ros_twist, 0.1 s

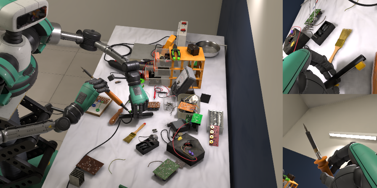R 489 -148 304, 48 81 -34, 17 30 94, 11, tips 22 40 122, 21 69 127, 4 63 127, -12 52 121, -27 57 109. L 597 53 32, 1 -1 -100, -51 86 -1, 20, tips 15 -28 124, 24 -63 125, 7 -62 125, -10 -41 62, -22 -40 56. Base. Camera 787 -1329 1181, -10 80 -59, 99 15 4

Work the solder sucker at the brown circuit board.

right_twist: {linear: {x: 0.000, y: 0.000, z: 0.000}, angular: {x: 0.00, y: 0.00, z: 0.00}}
right_gripper: {position: 0.000}
right_thumb: {thumb_x: 0.000, thumb_y: 0.000, thumb_z: 0.000}
right_index: {index_x: 0.000, index_y: 0.000, index_z: 0.000}
right_middle: {middle_x: 0.000, middle_y: 0.000, middle_z: 0.000}
right_ring: {ring_x: 0.000, ring_y: 0.000, ring_z: 0.000}
right_little: {little_x: 0.000, little_y: 0.000, little_z: 0.000}
left_twist: {linear: {x: 0.034, y: 0.074, z: 0.171}, angular: {x: 0.00, y: 0.00, z: 0.00}}
left_gripper: {position: 0.016}
left_thumb: {thumb_x: 0.000, thumb_y: 0.000, thumb_z: 0.000}
left_index: {index_x: 0.000, index_y: 0.000, index_z: 0.000}
left_middle: {middle_x: 0.000, middle_y: 0.000, middle_z: 0.000}
left_ring: {ring_x: 0.000, ring_y: 0.000, ring_z: 0.000}
left_little: {little_x: 0.000, little_y: 0.000, little_z: 0.000}
cmd_vel: {linear: {x: 0.000, y: 0.000}, angular: {z: 0.00}}
